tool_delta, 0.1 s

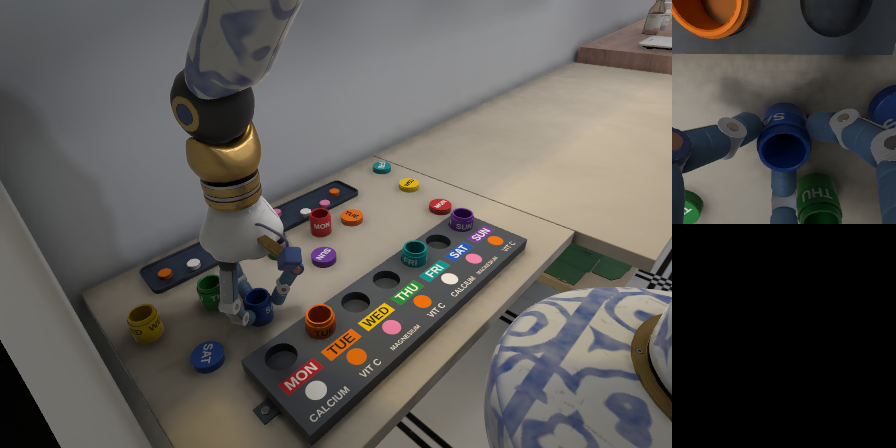R -119 363 380, 0 100 1, -97 0 -23, 33, tips 0 -25 146, 22 13 147, -20 11 147. Base. Camera 395, -3 56 83, 100 5 0

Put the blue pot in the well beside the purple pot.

R500500499500500500484t500503500i497498500m504498500 B500500500
